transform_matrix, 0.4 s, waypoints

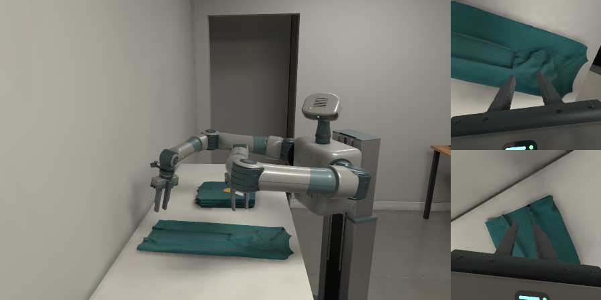R 739 -280 140, 20 -10 -98, -84 -53 -12, 37. L 401 -97 175, -1 0 -100, -100 4 1, 50. Base. Camera 864 1173 819, -29 -92 -27, -95 30 -1
right matrix: 0.509 -0.838 0.197 0.739 -0.840 -0.533 -0.098 -0.280 0.188 -0.115 -0.975 0.140; gripper: 0.037
left matrix: -0.036 -0.999 -0.007 0.401 -0.999 0.036 0.002 -0.097 -0.002 0.007 -1.000 0.175; gripper: 0.050
base: 0.000 0.000 0.000

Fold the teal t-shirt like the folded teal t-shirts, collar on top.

right matrix: 0.062 -0.990 0.129 0.712 -0.995 -0.072 -0.071 -0.318 0.080 -0.124 -0.989 0.149; gripper: 0.041
left matrix: -0.240 -0.970 0.034 0.514 -0.971 0.240 -0.011 -0.079 0.002 -0.036 -0.999 0.204
